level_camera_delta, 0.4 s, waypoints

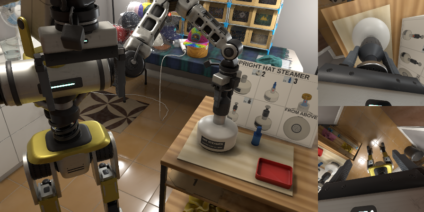R -121 241 408, 0 100 0, -91 0 -42, 110. L 262 529 880, 0 100 0, 77 0 63, 61. Base. Camera 735, 2 54 84, 100 -3 0

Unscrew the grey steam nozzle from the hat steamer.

R500500500 L500500500500500500512 B500500500
